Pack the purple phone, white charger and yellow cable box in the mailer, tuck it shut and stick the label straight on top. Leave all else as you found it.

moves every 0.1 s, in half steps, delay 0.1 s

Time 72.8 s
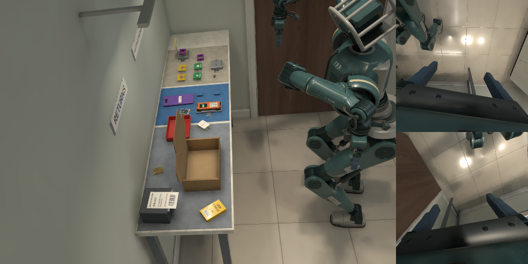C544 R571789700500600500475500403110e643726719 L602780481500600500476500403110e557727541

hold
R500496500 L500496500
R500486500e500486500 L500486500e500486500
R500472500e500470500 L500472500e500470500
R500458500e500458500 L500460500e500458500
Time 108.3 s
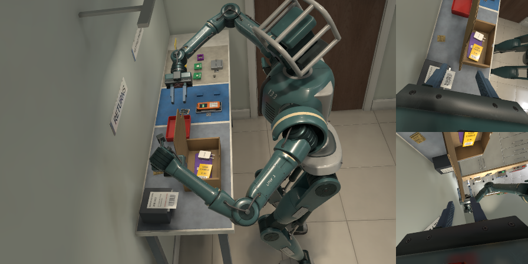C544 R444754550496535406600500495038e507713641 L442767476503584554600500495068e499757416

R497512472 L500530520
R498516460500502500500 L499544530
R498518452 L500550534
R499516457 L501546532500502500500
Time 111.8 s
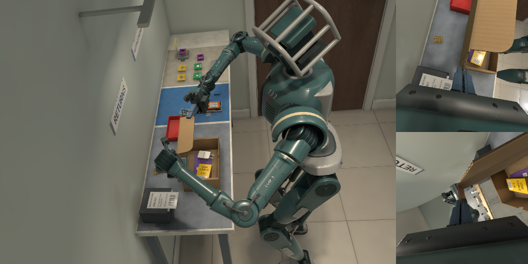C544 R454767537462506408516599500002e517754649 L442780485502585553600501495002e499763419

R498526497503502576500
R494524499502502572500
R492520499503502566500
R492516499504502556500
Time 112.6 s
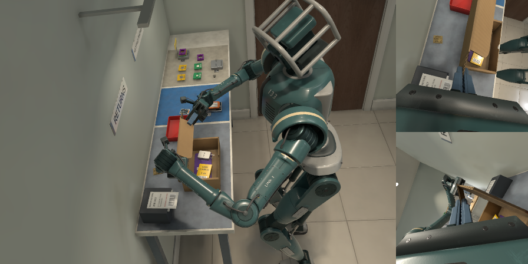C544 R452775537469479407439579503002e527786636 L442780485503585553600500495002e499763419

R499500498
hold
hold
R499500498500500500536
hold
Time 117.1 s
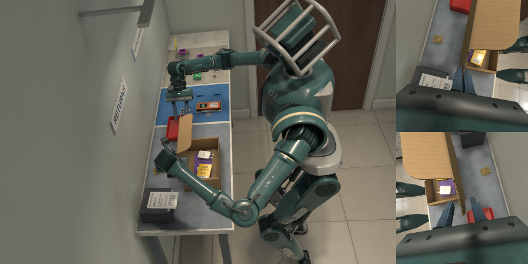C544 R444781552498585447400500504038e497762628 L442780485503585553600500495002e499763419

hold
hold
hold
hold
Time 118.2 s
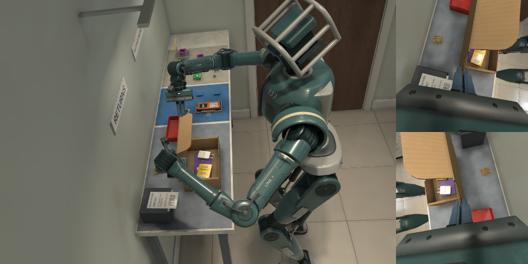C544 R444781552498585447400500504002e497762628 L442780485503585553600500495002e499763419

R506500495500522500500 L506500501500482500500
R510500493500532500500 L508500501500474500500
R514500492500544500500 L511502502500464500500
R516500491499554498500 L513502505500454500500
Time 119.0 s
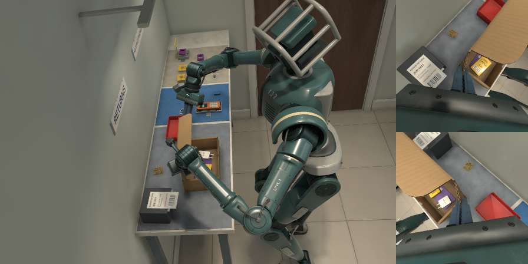C544 R448781550467585458421500561002e502764633 L446780486476584548589499546002e508763411

R513500483500566497500 L515502514500440500500
R510500483500562497500 L512502513500440500500
R508500484500558497500 L509502516500442500500
R505500487500548497500 L508502514500446500500
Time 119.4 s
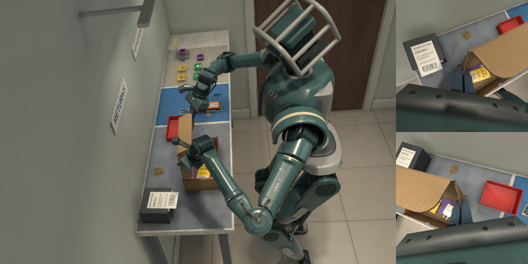C544 R451781547452585477457500590002e498765627 L449780488458585533560499580002e509764411

R503500488500536497500e473488465 L505502514500452500500
R501500492499526498500e479482478 L504502512500460500500
R501500494500516500500 L503502510500470500500
L503502508500478500500
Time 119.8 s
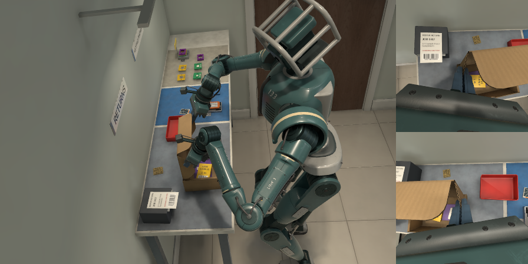C544 R451781545447584490481500598002e492763619 L450780490450585517530499595002e502767418

L502502506500486500500
hold
hold
hold
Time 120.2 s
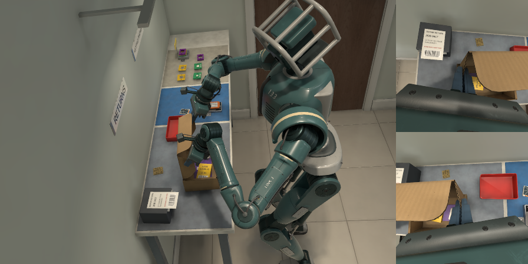C544 R451781545447584491482499598002e492763619 L451780491449585513524499597002e501768420

R502498499499500498536 L501502502499502498536
hold
L500502503500500500500
R500500500
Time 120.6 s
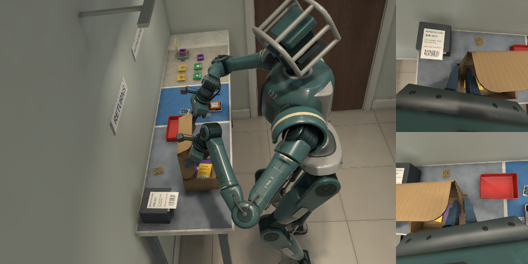C544 R452781545448585490482500598022e492763619 L451781491449585513524499597025e501768420

hold
hold
hold
hold
R500500500500496500500 L500498497500504500500
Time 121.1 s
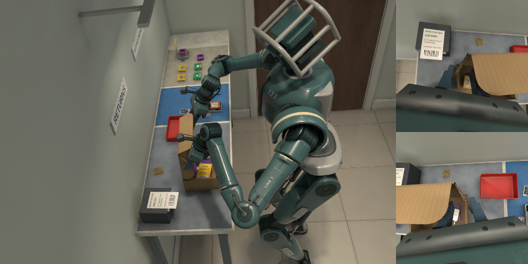C544 R452781545448585490482500598038e492763619 L451781491449585513524499597038e501768420

R500498503500490500500 L502496496500510500500
R500496507500480500500 L504494495500520500500
R498492511500468500500 L504490492500530500500
R502482516500460500500 L508480484500538500500
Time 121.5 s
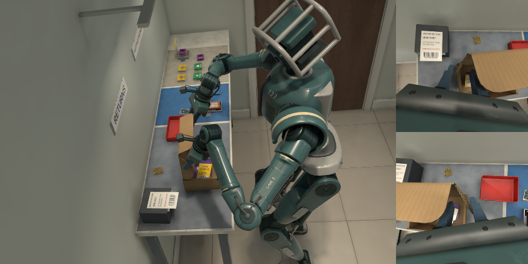C544 R451780546449585485472500596038e493763621 L451780490450585519534499594038e502767418

R509468523500456500500 L513464476500542500500
R514460527500458500500 L514458475501540502500
R511462526498462501500 L510464476504534502500
R501474522491466504500 L500480480512532503500
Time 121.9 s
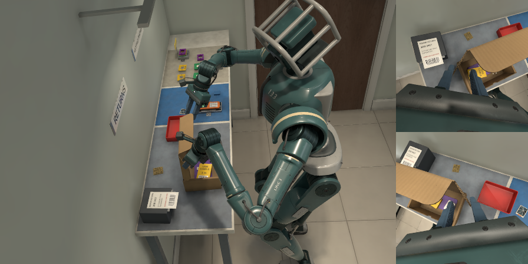C544 R454773551457585469442500581038e499758633 L454772485458584534561499579038e510761409

R488490518480464507500 L486492483520536508500
R478502518473460510500 L476502483530540511500e554512476
R472504520465454513500 L472504481537546513500
R469504522460448516500 L469504478540552515500
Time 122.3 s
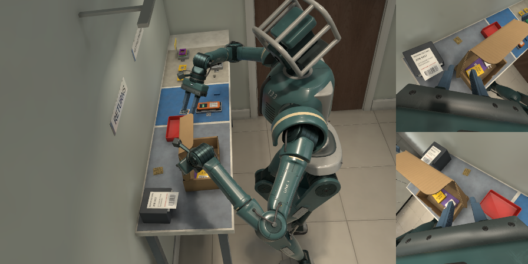C544 R450772555465574442421509560038e511762642 L450771482466572561581489557038e521762404

R469504525458444518500 L469502473542554517500
R470502527458446518500 L470502475540554518500
R473500524460450516500 L475502476537550518500
R483504517462452515500 L484502484536546516500
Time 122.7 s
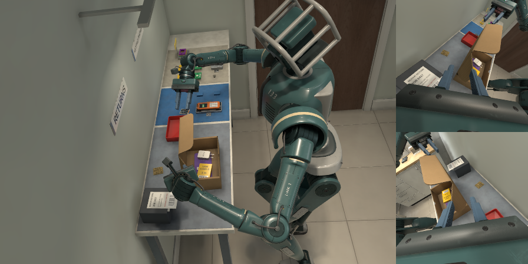C544 R444772560482552417405512528038e516767643 L444771477484550585596488525038e521768406

R492508506464456516500 L492508496532542514500
R499512496469460512500 L499512506528538512500
R503512490474466511500 L503512510524534510500
R503510488480472510500 L503510510520526508500
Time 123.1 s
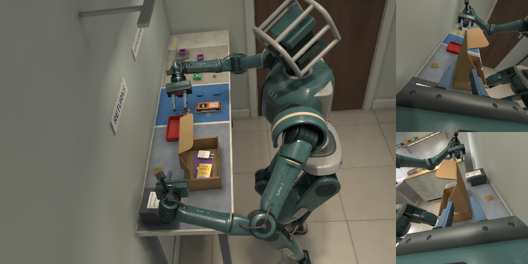C544 R443774561508528404400505493038e510776632 L442773476510526596599496491038e510776418

R504508492486482508500 L503508508513518505500
R504504485492488503500 L505506514508512504500
R505504469 L507502530
R506500454 L508500546
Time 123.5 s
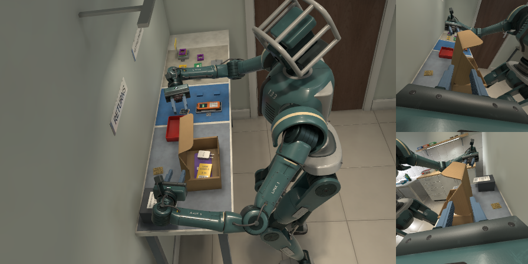C544 R443775558517521404401501483038e507777628 L443774478518520596598500481038e507777421

R512500447 L511500553
R515500445 L512500555
R514502443500500503500 L514500557
R517504451500500507500 L516504550500500507500
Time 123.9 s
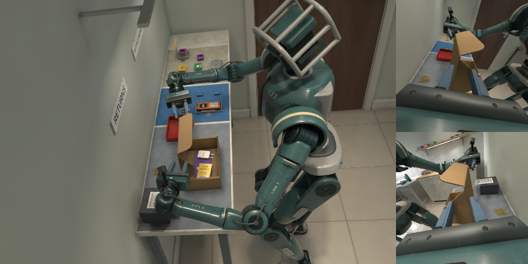C544 R446775546517521404401500483038e506780624 L446774491518520596598500481038e508781424

R523506466500500517500 L523506535500500517500
R532510479501502529500 L534510520499498530500
R543514489501502539500 L544514510501498539500
R548520495501500546500 L548520502500500544500e557526484
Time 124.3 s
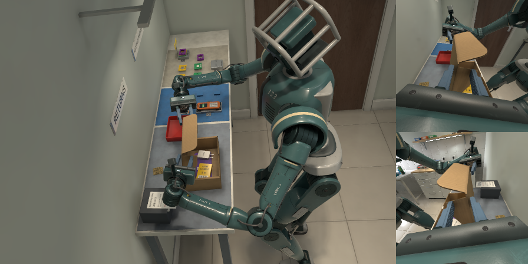C544 R453777541512524404403482483038e511783626 L453776496514522596597519482038e514784422

R548524498501500549500 L547524501499500547500
R546528499499500550500 L543528501499500550500
R542532500499498550500 L540532501502500550500
R539536499501498549500 L537536500502500550500
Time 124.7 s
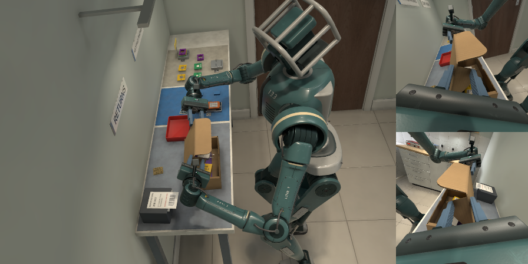C544 R461781540504526404414452484038e520787630 L461781496506526596586548482038e524788420

R533538498501500549500 L533538501501500549500
R529540499501500546500 L528538502498502546500
R522538499500500542500 L523538501500502542500
R516532498502500533500 L516530501500500534500
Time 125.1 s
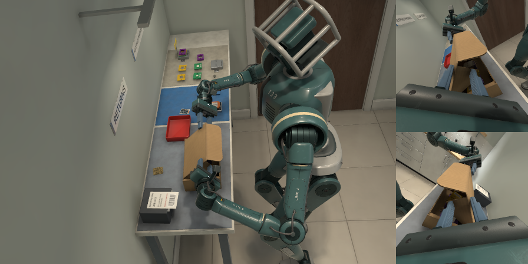C544 R468789540495526404435426483038e532791633 L468788495497526597565574483038e537793419

R512522499502500523500 L510522500500500524500
R506514498500498514500 L506512501499500513500
L501506502501500504500
hold
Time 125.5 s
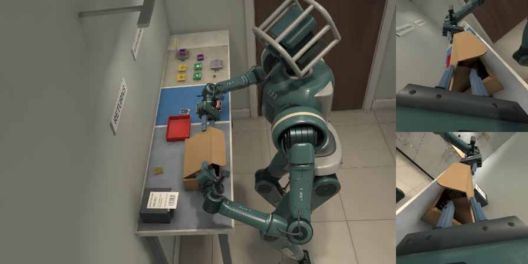C544 R470793540491525404448416483038e538794633 L470792495492525597553583483038e544795421

hold
R500500500502500499517 L500500500496502501500
R500500503 L499500498490506500500
R497496517 L499500498484510499500
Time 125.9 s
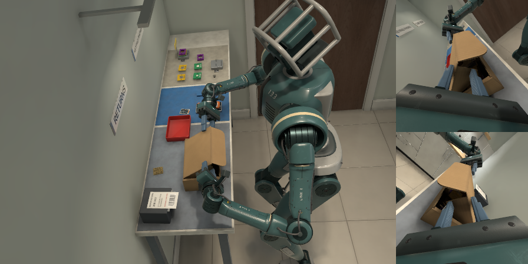C544 R470793541491526404448417482046e538794633 L470792495493526596552583481039e543795421

R496492535 L498500497482512498500
R493488549500502500500 L499502496480512500500
R493484549500502497500 L499500496480512500500
R499474533507506490500 L500500497484510502500
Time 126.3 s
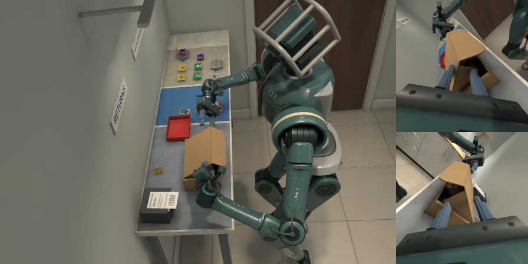C544 R469791549490527404447417482055e540790637 L470792495503540592550579464038e535790417

R502462513519510482500 L499500498488508501500
R506456498529512475500
R507456490532514469500 L500500500
R508460484532518469500
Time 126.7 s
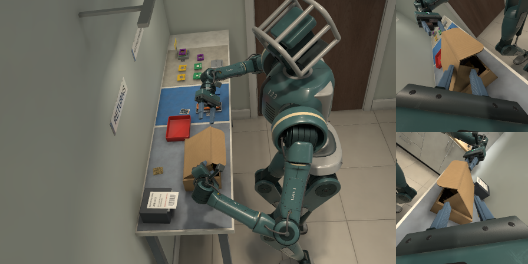C544 R470783550489545411432431474055e533781643 L470792494506545589548577458038e532789417

R508462477535520470500
R507466468535522470500
R506468457535524470500
R505482438538528468500
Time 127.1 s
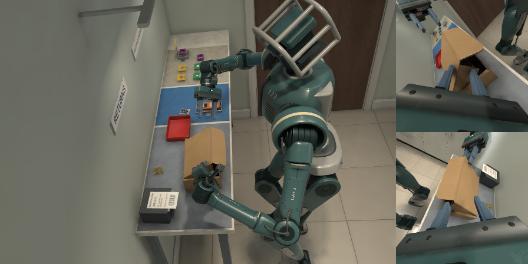C544 R471776545488565425418452471055e521774642 L470792494506545589548577458038e532789417

R504492420541532468500
R506504402541538471500e380466370
R509514395540542476500e399468356
R512520407533540484500
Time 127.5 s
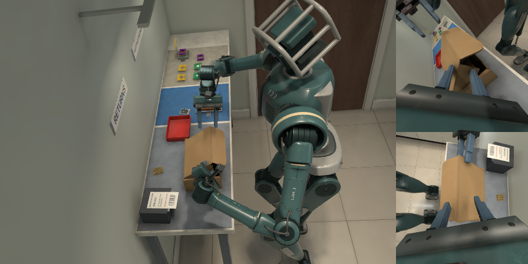C544 R473776528490586450404478482055e496767622 L470792494506545589548577458038e532789417

R511522430523534491500 L500500497
R509534461511522495500 L497498482507494500500
R504546482503512498500 L492496464516490498500
R502548496 L486496453518486497500
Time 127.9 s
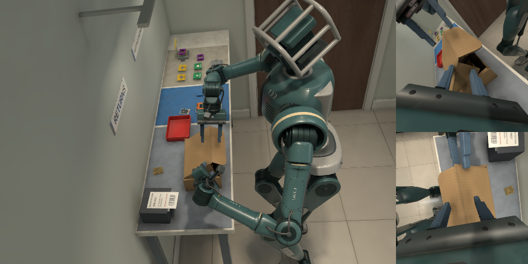C544 R474783515487593466401486500055e486765601 L469791491502540592550579464038e536789416

R500540500 L479496454513484493500
R501524502 L463498470498482480500
R500512500 L445500488480480465500
L424500503469476453500
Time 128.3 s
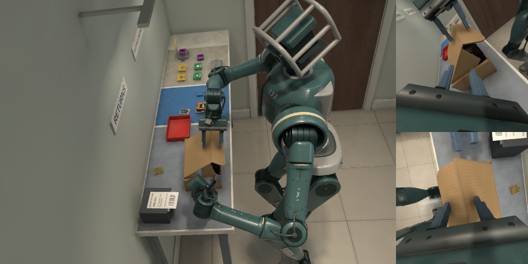C544 R475788515486593466401485501055e487768603 L463791484496538592561574472038e537788415

L413502513467472450500
L404508524464472450500
L401516537464472450500
L409526551467472450500
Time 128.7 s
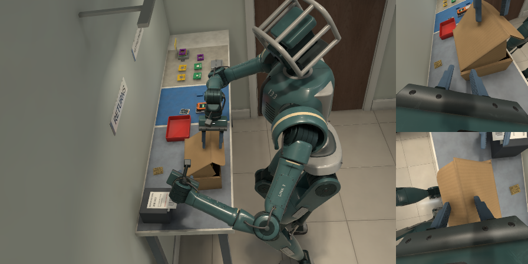C544 R475788515486593466401485501055e487768603 L445792488499561579587540470038e516781417

L424536559468472452500
L449548566469474453500
L471554570469476456500
L493556562477484468500
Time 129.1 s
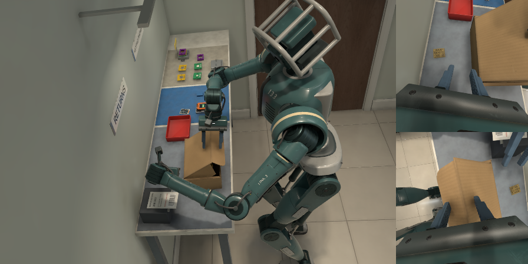C544 R475788515486593466401486501055e487768603 L431801501511576564599501483038e494775434

L505550548487490482500e487514547
R500500500502500499500 L512540531
L512528521499498498500
L508516511
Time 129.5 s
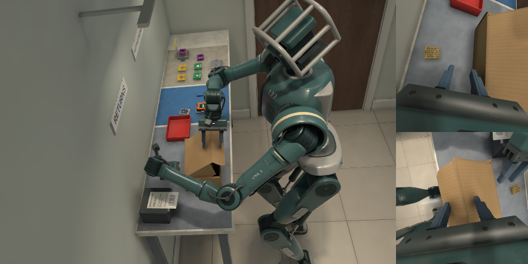C544 R475788515487593466401486500055e487768602 L432810510516580557599487490038e489776445

hold
hold
hold
L507498500
R499502498 L514498500
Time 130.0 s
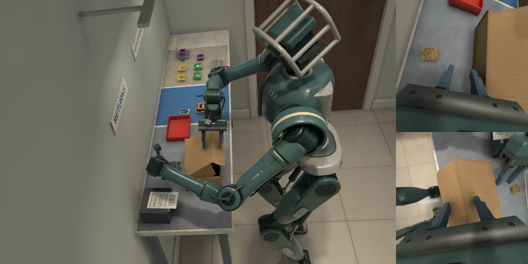C544 R475788515487593467401486500055e487768602 L433811511516580557599487490038e490777445

R493510500501500504500 L517500500500498500500
R487520502499498508500 L516500501
R481524504498498511500 L510500500
R478524504499500513497
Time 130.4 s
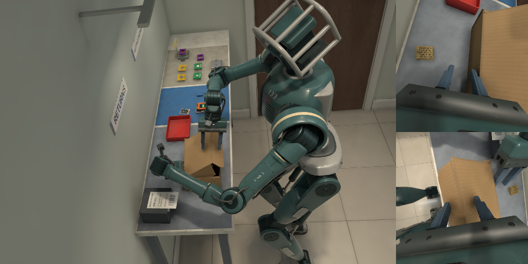C544 R473791515484593466402482500055e488768603 L436811511515580557599488491038e492778443

R477522502501500512509
R478522501500500510500
R486524500500500507500
R496524501
